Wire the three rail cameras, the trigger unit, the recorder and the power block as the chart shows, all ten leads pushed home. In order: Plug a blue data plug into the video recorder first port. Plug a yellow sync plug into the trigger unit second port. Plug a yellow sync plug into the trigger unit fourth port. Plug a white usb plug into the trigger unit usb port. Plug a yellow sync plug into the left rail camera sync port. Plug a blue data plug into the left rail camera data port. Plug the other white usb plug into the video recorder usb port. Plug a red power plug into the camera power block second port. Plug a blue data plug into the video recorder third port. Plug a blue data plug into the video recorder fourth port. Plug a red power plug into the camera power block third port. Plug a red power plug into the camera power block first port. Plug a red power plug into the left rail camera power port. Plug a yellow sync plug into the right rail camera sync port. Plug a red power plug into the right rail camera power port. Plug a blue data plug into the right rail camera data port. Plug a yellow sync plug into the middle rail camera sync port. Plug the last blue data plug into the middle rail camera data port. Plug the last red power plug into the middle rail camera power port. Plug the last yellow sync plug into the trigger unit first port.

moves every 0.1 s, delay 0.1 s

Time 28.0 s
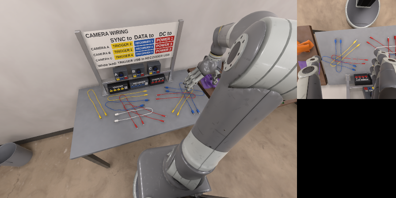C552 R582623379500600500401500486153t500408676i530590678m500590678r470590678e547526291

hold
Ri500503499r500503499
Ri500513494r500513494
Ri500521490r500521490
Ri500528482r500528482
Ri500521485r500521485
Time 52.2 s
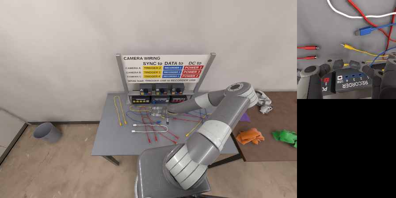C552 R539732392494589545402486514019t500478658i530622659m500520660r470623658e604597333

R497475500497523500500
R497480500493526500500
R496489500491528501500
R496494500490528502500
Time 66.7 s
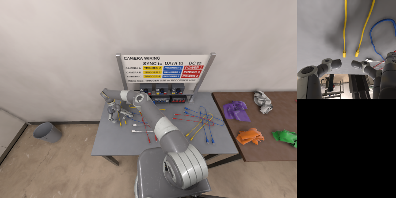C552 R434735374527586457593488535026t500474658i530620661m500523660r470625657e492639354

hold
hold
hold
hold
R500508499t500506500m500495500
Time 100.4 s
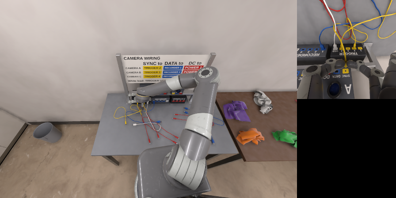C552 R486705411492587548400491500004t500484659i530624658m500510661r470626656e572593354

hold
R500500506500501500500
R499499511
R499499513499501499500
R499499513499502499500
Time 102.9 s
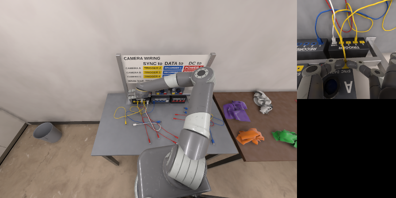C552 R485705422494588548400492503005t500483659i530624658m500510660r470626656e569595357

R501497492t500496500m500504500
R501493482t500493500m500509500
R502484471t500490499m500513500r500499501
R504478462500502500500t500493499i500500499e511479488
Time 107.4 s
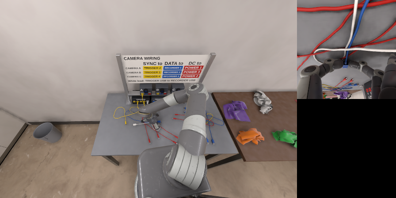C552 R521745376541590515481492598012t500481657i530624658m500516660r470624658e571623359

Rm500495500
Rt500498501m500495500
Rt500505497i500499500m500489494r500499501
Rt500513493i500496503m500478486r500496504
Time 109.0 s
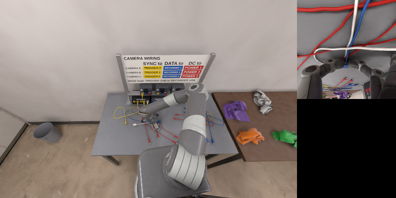C552 R521745376541590515481492598008t500482658i530624658m500513661r470626655e571623359

hold
hold
R500492501500499500500
R500481501500497500500
R500467500501495500500e507473497
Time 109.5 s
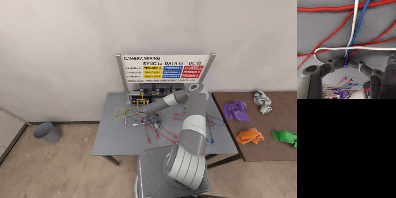C552 R521743376541590516479493598008t500482659i530623659m500513661r470626655e572620359

R499456500500492499500e509467495
R496449503500487499500
R492448506500482499500
R488454510500477498500
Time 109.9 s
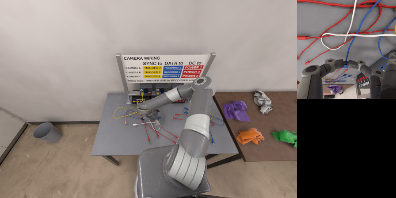C552 R519722377538590523463492593008t500482659i530623659m500513661r470626655e574601356

R484463514501473498500e498465492
R481475517501470499500e501475492
R481484518501470499500e501481493
R480488519502471499500e501486494
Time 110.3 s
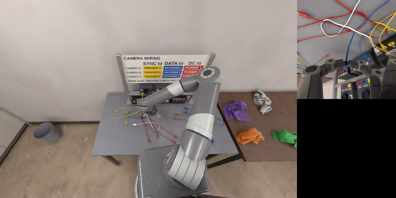C552 R512708384527588538427492568008t500482659i530623659m500513661r470626655e574589352

R480490519502471499500e504489494
R481491519502470499500e508492493
R481491520502470500500
R481494523502472501500
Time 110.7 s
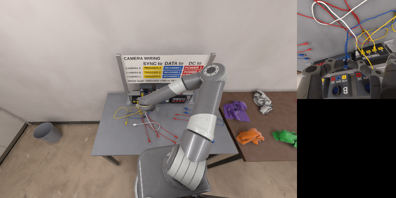C552 R502704393508587549404493528008t500482659i530623659m500513661r470626655e576585349

R483498527502475501500
R488503529502482501500
R492507529501490501500
R496508523500496501500
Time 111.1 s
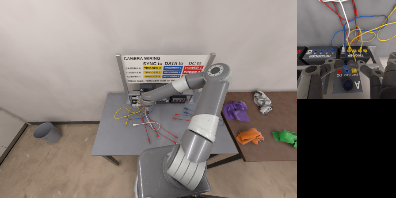C552 R495704405492586551400493496008t500482659i530623659m500512661r470626655e578586349

R498507516500499501500
R500504508e503509502
hold
hold
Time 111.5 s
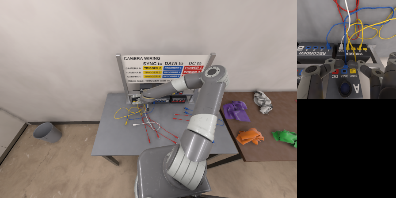C552 R495706411490586551401492493008t500482660i530623659m500512661r470626655e578589350

hold
R499500500
hold
hold
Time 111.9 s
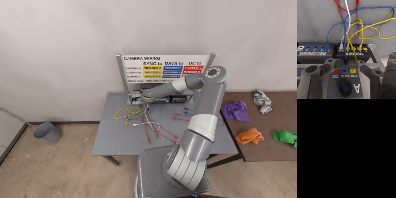C552 R495706411490585551401492494008t500482660i530623659m500512661r470626655e578589350

R499499508500503497500
R498499515499505495500
R497499516499504496500
R498499513499503497500
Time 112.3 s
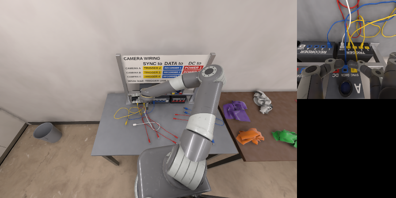C552 R494706415496586550400496498008t500482660i530623659m500512661r470626655e572588353

R500499510
R500499509
R499500506
hold
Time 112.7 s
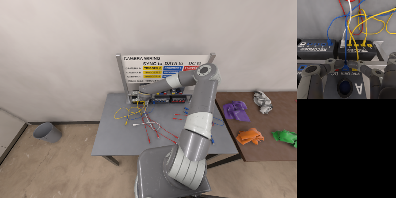C552 R494706419499587550400498500008t500482659i530623659m500512661r470626655e569588354

hold
hold
R500500506
R500500509
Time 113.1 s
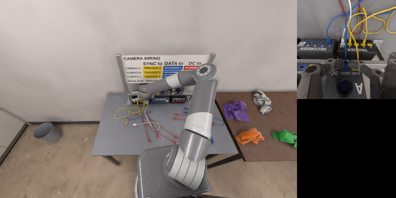C552 R494706419499587550400498500008t500482659i530623659m500512661r470626655e569588355

R500500511
R500501513
R500501512
hold
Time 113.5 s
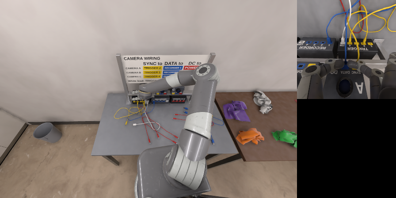C552 R494705422499587550400498500008t500481660i530623659m500512660r470626655e569589355

hold
hold
hold
hold
hold
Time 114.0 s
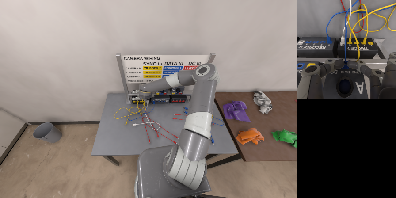C552 R494705422499587550400498501008t500482659i530623659m500512660r470626655e569589355

Rt500519487i500501499m500472480
R500501504t500510495m500485492
R500501501t500499500i500499500m500499500
R500501500t500498500m500501500
R500500499t500497500i500501499m500503500
R501498492t500496500m500505500e506498497
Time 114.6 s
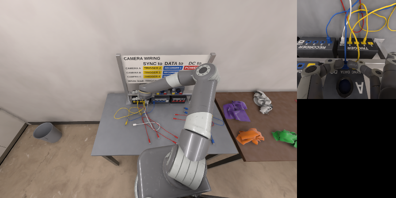C552 R494705421498587550400498500009t500480659i530618663m500512660r470626655e569588354

R501493482t500491500i500505495m500511500e507495495
R501484470500499500500t500492499i500505495m500511500r500499501
R499478461500497500500t500495499
R496486458500489500500i500504497
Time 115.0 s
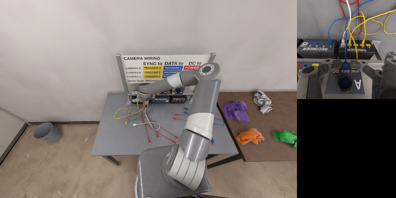C552 R494700411498586550400498499026t500473659i530618662m500522660r470626656e572581350

R491498460499479500500t500500499i500506495r500499501
R489510467498472501500e519503491
R487518474497470501500e518510495
R486522477497469501500i500502498
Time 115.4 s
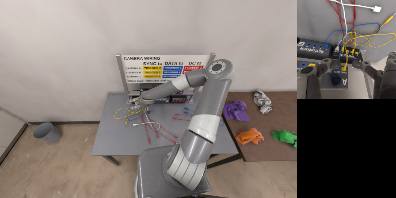C552 R490701395481587545406497466030t500472658i530623658m500525660r470625657e579581346

R485522478498468501500
R486521478498469501500
R486520478498469500500i500503498
R487519480498471500500
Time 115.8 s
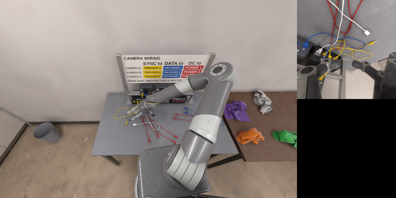C552 R483710385463588529432496427030t500472658i530622659m500525660r470625657e577581347

R487518482498474500500i500502498
R490515484498478500500
R493511489498484500500
R494508492499488499500
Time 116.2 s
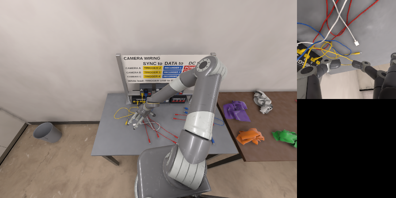C552 R478717377455589512463494407030t500472658i530625657m500525660r470625657e557572351

R493506494500490499500
R494507493499489500500
R495508492499488500500
R492514489499483499500
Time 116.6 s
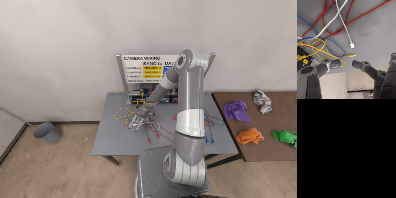C552 R475720374454589503480493402030t500472658i530625657m500525660r470625657e537568351

R491521486499477498500
R493525490500476498500
R496525495500480499500
R499520498500486500500
